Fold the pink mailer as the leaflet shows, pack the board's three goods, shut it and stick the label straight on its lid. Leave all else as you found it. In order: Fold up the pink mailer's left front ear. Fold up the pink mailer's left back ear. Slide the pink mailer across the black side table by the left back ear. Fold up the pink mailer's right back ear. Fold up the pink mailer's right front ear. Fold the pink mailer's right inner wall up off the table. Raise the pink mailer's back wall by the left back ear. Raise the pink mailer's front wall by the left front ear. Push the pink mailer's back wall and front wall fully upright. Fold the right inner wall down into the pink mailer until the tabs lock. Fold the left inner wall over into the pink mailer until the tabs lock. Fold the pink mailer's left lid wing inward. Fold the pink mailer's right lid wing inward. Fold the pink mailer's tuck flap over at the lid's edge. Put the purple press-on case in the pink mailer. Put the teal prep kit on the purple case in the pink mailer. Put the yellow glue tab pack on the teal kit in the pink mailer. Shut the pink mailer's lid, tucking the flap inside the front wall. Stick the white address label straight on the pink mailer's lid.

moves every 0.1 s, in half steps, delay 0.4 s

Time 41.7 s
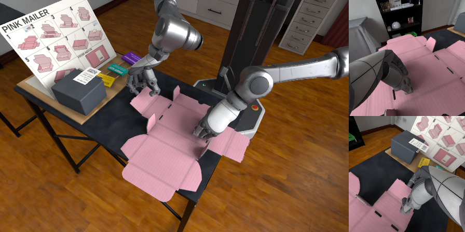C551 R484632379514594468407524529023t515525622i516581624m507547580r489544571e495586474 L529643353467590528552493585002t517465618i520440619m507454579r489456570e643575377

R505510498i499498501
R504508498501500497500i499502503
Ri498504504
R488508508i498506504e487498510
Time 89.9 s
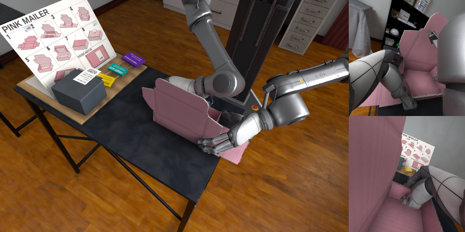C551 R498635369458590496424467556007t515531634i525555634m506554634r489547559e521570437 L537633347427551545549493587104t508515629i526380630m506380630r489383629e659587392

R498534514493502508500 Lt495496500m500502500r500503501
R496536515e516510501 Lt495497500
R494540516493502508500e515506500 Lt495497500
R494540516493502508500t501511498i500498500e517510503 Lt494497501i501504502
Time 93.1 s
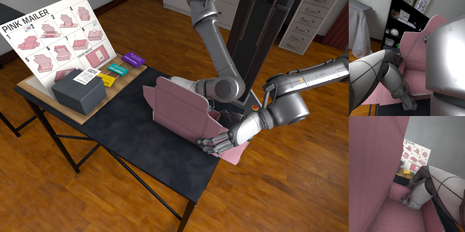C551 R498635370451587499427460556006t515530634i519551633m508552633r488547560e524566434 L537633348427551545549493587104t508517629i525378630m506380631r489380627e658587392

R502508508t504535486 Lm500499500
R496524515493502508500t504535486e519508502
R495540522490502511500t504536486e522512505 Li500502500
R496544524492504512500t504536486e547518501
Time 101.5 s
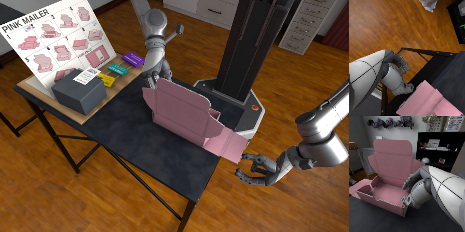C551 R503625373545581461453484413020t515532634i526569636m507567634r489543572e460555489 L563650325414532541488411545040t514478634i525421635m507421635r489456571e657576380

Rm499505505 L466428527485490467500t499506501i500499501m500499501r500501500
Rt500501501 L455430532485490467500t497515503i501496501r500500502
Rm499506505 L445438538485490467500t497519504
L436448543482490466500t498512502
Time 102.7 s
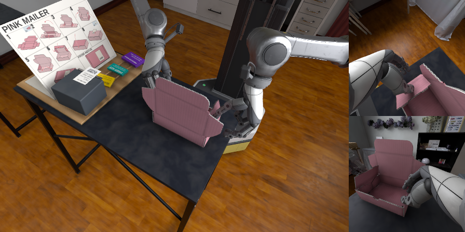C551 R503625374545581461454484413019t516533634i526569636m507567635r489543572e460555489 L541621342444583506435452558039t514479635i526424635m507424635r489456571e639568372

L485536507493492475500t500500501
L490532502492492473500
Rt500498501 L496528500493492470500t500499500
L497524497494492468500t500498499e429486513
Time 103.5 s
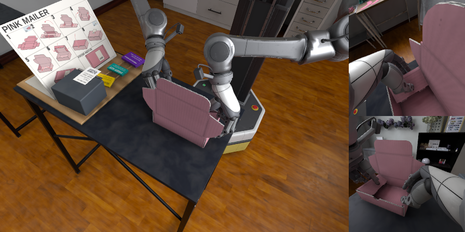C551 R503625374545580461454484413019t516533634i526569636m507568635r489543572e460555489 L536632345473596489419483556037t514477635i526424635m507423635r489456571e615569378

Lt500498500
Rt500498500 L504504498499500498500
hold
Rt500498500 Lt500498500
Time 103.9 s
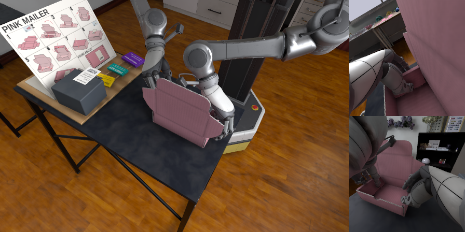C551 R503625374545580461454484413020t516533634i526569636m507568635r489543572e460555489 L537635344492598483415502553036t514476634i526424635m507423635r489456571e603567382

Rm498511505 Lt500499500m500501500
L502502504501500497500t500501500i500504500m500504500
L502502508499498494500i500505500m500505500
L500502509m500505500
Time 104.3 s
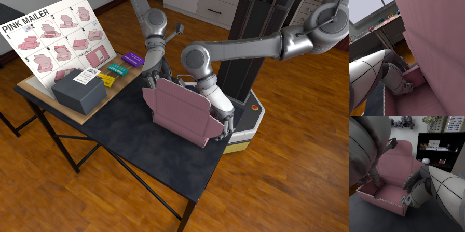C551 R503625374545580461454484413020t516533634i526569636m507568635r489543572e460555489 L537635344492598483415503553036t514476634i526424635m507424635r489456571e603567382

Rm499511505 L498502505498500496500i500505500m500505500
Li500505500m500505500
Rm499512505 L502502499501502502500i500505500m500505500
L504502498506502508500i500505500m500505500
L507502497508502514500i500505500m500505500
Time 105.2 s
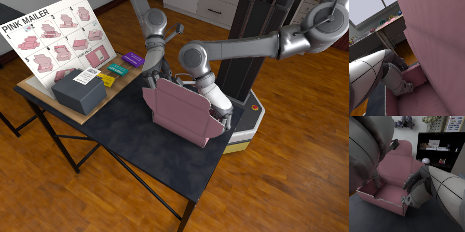C551 R503625374545580461454484413020t516533634i526569636m507568635r489543572e460555489 L537635346492598484415502553027t514478634i526434636m507435636r489456571e604568382

Rm498512505 L505498496508502514500t502473490m499514493r500500497
L504498498t502470489i497517494m499516493r500500497
L502498499501500502500t502469488r500500497
Lt502468487r500499497
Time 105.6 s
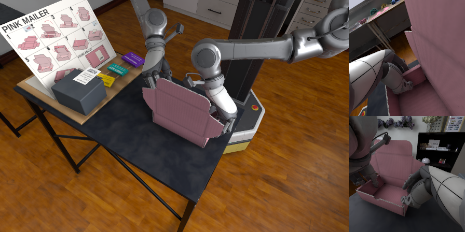C551 R503625374545580461454484413020t516533634i526569636m507569635r489543572e460555489 L538635345478597493418486555014t516468633i525437634m506438634r489456569e614569378

L500500500t502468487r500499497
L498502501495498494500t502468488i497514494m500514494r500499497
L497504503484496485500t502469488m500513494r500499497
L496504506477494478500t501470489
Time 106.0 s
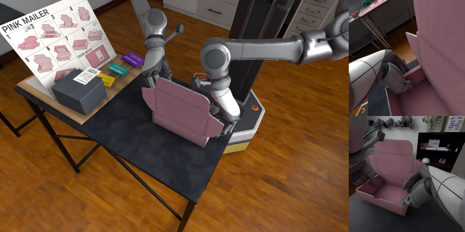C551 R503625374545580461454484413020t516532634i526569636m507569635r489543572e460555489 L538634345474596495419481555013t515470634i525440634m506440634r489456565e616569378

L495504504476492476500t501470489r500499499
L497508503476492476500t501471489i498515494r500499499
L499512503474492477500t500472490m499515492
Rm499512506 L501516502474492477500t500474490
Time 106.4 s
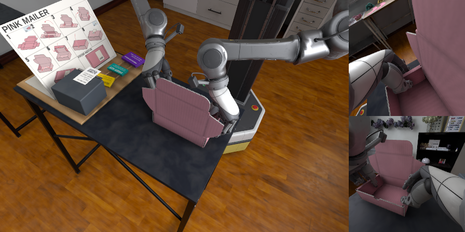C551 R503625374545580461454484413021t516532634i526569636m507569635r489543572e460555489 L538635345480597488417490555013t515469634i525439635m507440635r489455561e610569380

Rt500497500 L504520498476490476500t499475491i497518493m499517491
L505524496479490479500t499476492i496518492
Rm499511505 L506526495485492482500t502473491i496516493m499516491
L510528493490494487500t502473491
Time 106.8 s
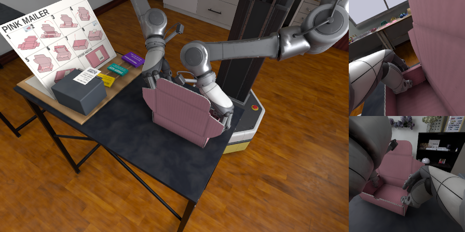C551 R503625374545580461454484413021t516533634i526569636m507570635r489543572e460555489 L537635346497596471415512550013t516467633i526437636m507438636r489454560e599569387

Rm499510505 Lt502473491i498517493m498516491
Lt502474491
Lt502474492
Rm499509505 Lt502473491m499517491
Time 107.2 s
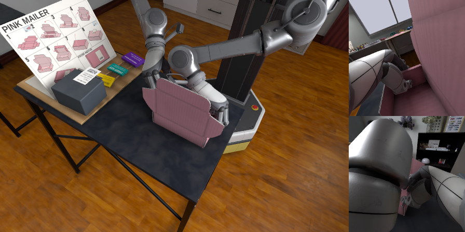C551 R503625374545580461454484413021t516533634i526569636m507570636r489543572e460556489 L537635346509592461415527545014t516467632i525436636m508437636r489453562e591569393

Rm499509504 L511524491500498500500t503471490i496519492m499518490
L511518491510502507500t503470489e521502479
L509512491517504514500t503470490e538498463
Rm499509504 L507508492523504516500t503471490
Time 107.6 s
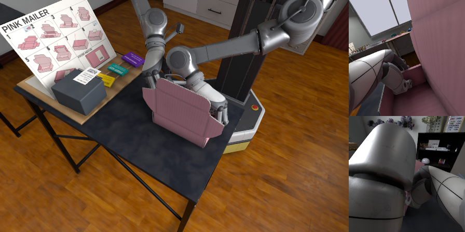C551 R503625374545580461453484413021t516533634i526569636m507570636r489543572e460556489 L537635346510591461415528545014t516467632i526436636m507437637r489453562e591569393

L506504493526506519500t503471489
Rt500498501m499509504 L506504493526508523500t503471488
L507502492525508526500t503471488
L507502492524508529500t503471488i497516493
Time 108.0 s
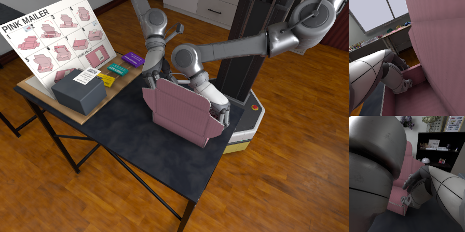C551 R503625374545580461454484413021t515532634i526569636m507569635r489543572e460555488 L537635346500596472415514550013t516466632i526437636m506437636r489453560e598568386

L506500495523508531500t503471488m499515492
L505498496520508530500t502473489i497515495m499515493
L504498498514504522500t502472488
Rt500499501m498509505 Lt502471487i496513495
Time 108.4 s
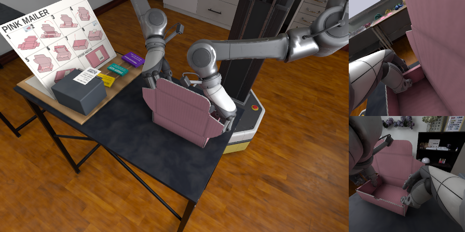C551 R503625374545580462454485413021t515532634i526569636m507569635r489543572e460555488 L538635345482598489417491555004t517462632i526442634m506442634r489453560e611569380

Lt503468486
Rt500499500 Lt503468486
Lt502469486
L495500504498500495500t502469486i498512495e484492499
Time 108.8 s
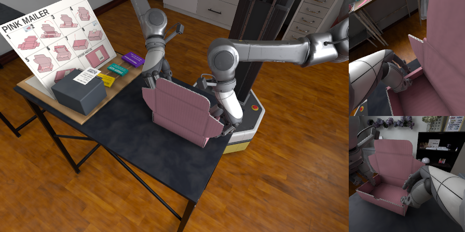C551 R503625374545581462453485413021t515532635i526569636m507569635r489543572e460555489 L539635344468595499421474556005t516464633i526444634m501443634r489453560e620571377

Rm499509505 L494500505489496485500t501469486e462490504
L492500506485494481500t501470486
L492500506483494482500t501470487
L492504506482494480500t500471487
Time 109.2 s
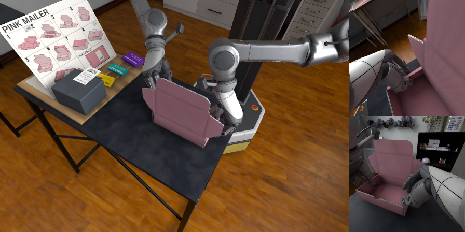C551 R503625374545581461454484413021t515532635i526569636m507569635r489543572e460555489 L539635344469595498421476556004t516464633i525443634m501443634r489453560e619570377

Rt500500499 L493506508479494479500t500471487
L494510505477492478500t499471487i497513494
Rm499509505 L494514505477492478500t499472487m504514492
L495516504477490478500t499472487
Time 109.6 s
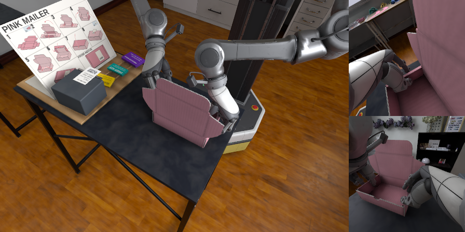C551 R503625374545580461454484413021t515532635i526569636m507569635r489543572e460555489 L539635345483597485416494555003t517462633i526442635m501443634r489453560e610569380

Ri500499499m499503502r500500499 L497520503477490480500t498473488i496515494m504515492
Rt500504499i500496499m500497499r500500498 L500522500481492482500t498474488
Rt500507499i500496499m499495499r500500497 L502526499486494484500t502475490i496516493
Rt500508498i499496499m499494498r500500497 L503526497491494491500t502474489m496514492
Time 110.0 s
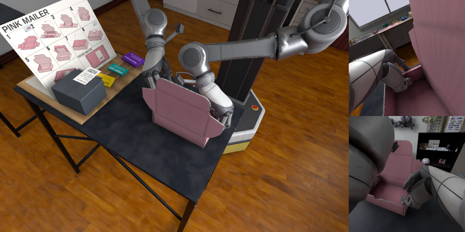C551 R503625374545580461454484413021t516533633i526569636m507569636r489543572e460556489 L538635345500595468415517549003t517461632i526441635m501442634r489453560e599569387

Rt500507498i499497499r500500497 Lt502474489
Rt499494502i500504501m499500501r500500503 Lt502474489
Rm499500502 Lt502474490
Rm499500503r500500503 Lt502477492i497514494m499513493r500501499
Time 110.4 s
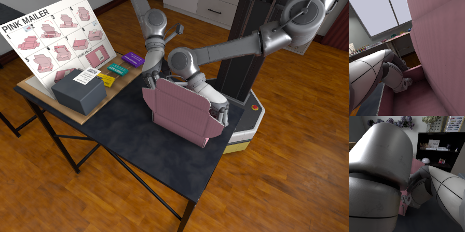C551 R503625374545580461454484413012t517538632i525565634m508569634r489544569e460556488 L538635345512591461416530545003t517462632i525442635m509443635r489452561e591569393

L505522498502500510500t501489497i499506498m500506497
Rt499496501m498500503 L506514495513506525500t500500499i500499500m501500500r500500501e558506458
L508504494521508532500t500501500m500500499r500500501e575504444
Rm498501503 L508492494525508530500t500502500m499500499
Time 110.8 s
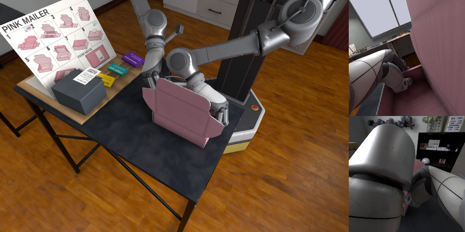C551 R503625374545580461454484413017t516535634i525568635m508569634r489543571e460556488 L538635345511591460416530544003t517462632i525442635m506443635r489452561e590569393

Rt499497500 L506472495524508529500t500501500i500500499
Rm498503504 L505452496522510529500t500501500i500499500m500499500
L506442495520510530500t499505500i500493500m500494500r500501501
Rm499504505 L508438494520510530500t498511501i500488500m500487500r500502504e571488463
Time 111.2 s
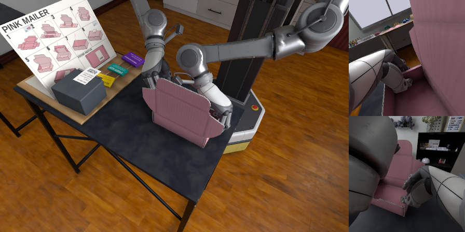C551 R503625373545580461454484413019t516533634i525569635m507567634r489543571e460556489 L538635345493596473415508552007t516464632i526440636m507440635r489452562e604569383

L518450492511516524500t498514501i500486500m500485500r500501505e571486467
Rt500501500m499504504 L529466487500526515500t498509501r500501505e576486469
L544474480492540510500t499503501r500502504e595482467
L556470474488552512500t500499501r501502503e618474466
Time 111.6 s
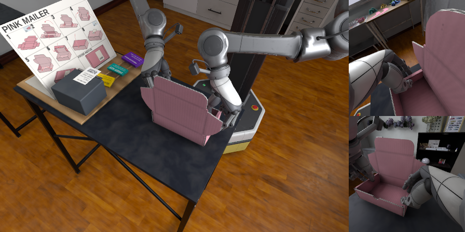C551 R503625374545580461454484413021t515531634i525569635m507567635r489543571e460555489 L538624345471595489420482557019t515469632i525433635m506434635r489453563e619568376

Rm499505504 L559466471484558514500t500497501r501502503e631462469
L555470466484560514500
L530480455484560514500
L501490445484560514500
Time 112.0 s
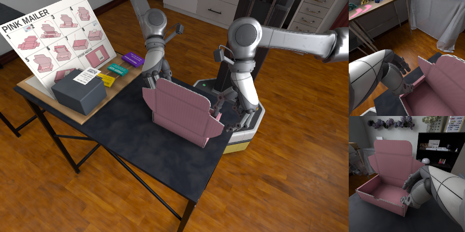C551 R503625374545580461454484413020t515532634i525569635m507568635r489543571e460555489 L546617341460591495439478576038t514478634i526424635m506423635r489456569e638564369

Rm498505503 L485498443485552511500e537468490
L481500449487540510500e519474489
Rm498506503 L487500466493524508500e508486494
L493502485497512503500
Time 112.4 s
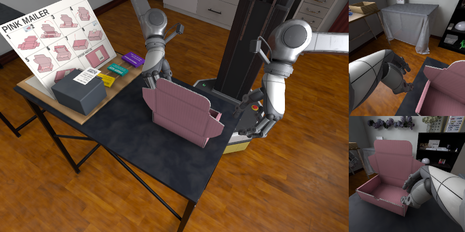C551 R503625374545581461454484413020t516532634i525569635m507568635r489543571e460555489 L552612333451587504478484596036t514475634i526424635m506423635r490457571e659556365

hold
hold
Rm499506504
hold
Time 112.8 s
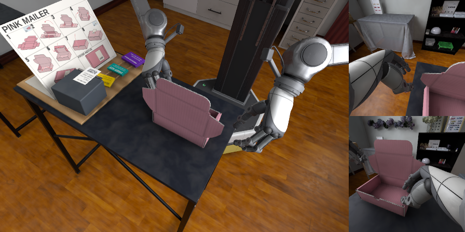C551 R503625374545581461454484413020t516532634i525569635m507568635r489543571e460555489 L549612327449585509499489599035t514475634i526424635m506423635r490457571e661552364

hold
Rm499506505 L497502497
hold
Rm498507505
L500500500
hold
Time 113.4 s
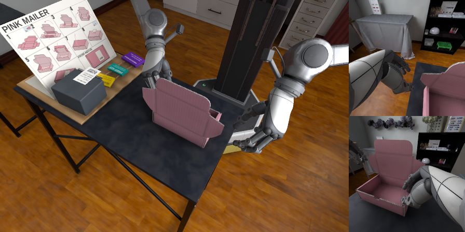C551 R503625374545581461454484413020t516532634i525569635m507568635r489543571e460555489 L549612326448585509499489599035t514475634i526424635m506423635r490457571e661553364

L496500502
L481500511
L468500521
Rm499508504 L462500524
L461502525
L462502524500498500500e465510501
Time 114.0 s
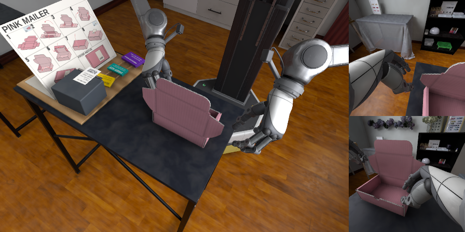C551 R503625374545581461454484413020t516532634i525569635m507568635r489543571e460555489 L548612327448585509499489599035t514475634i526424635m506423635r490457571e660553364

L470500527500496500500
Rm498508505 L495498533501490502500
L517500543503482503500
L525506550506476504500
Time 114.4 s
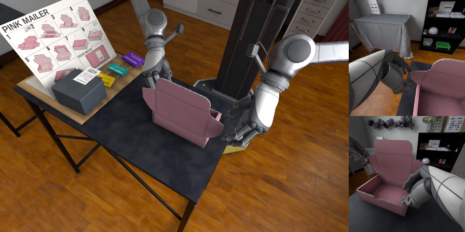C551 R503625374545580461454484413020t516532634i525569635m507568635r489543571e460555489 L540612332448585509499489599035t514475634i526424635m506423635r490457571e653556364

L517510552508476503500e500530520
Rm499509505 L505512550506476504500m501502500e488532521
L495512546503474503500e475536522
L482510543503472503500i499504499
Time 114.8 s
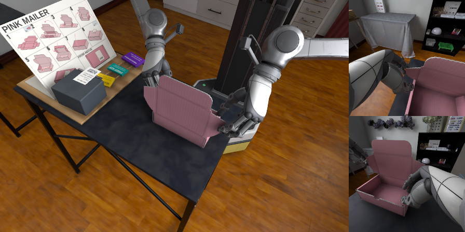C551 R503625374545581461454484413020t516532634i525569635m507568635r489543571e460555489 L541612340446584505487487598037t514475634i526423636m506422635r490457571e654561367

L468504537502472504500i499505499
L454496525499474503500i499506499m499500500
L446490512497474503500
L440488499495476504500i499506499e416510514
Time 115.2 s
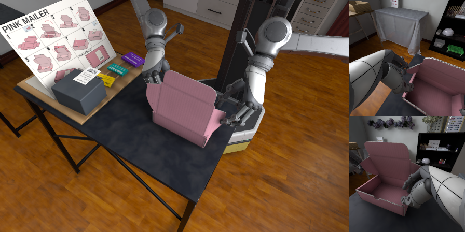C551 R503625374545581461454484413020t516532634i525569635m507568635r489543571e460555489 L541614349444582497470483594037t514475635i526420636m507424635r490457571e649568372

L440490488495476502500e415502512
L444494479495476502500e420502517
Rm498510504 L452498476495478502500i500504500e431510527
L464502475495484502500e446512527
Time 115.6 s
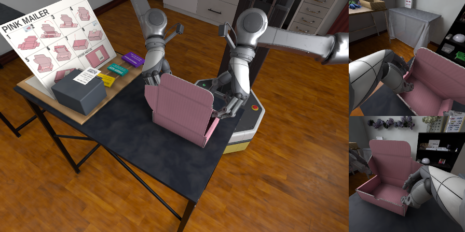C551 R503625374545581461454484413020t516532634i525569635m507568635r489543571e460555489 L531612351443581485454483587036t514475635i525423635m506424635r490457571e635573376

Rm498510505 L482502484i501501500e472510520
L512500508502506499500i501499500
L537496529505520498500i501498501
L556498536505528498500i501497501
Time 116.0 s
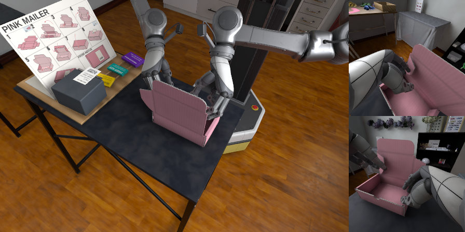C551 R503625374545580461454484413020t516533634i525569635m507569635r489543571e460555489 L522612346445579474441486580034t514475635i525427635m506424635r490457571e621575381

L555500530505528498500
L534500517504518498500i501498500e552494485
L511500506502508499500i500499500e519492489
hold
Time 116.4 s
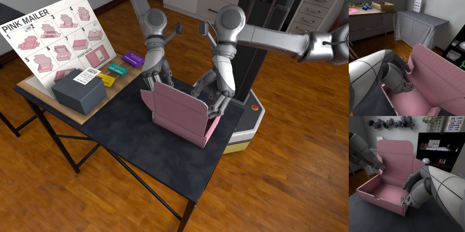C551 R503625374545580461454484413020t516533634i525569635m507569635r489543571e460555489 L527611351444580481449485585034t514475635i526425636m506424635r490457571e629577380

Li499499500
hold
hold
L503500497
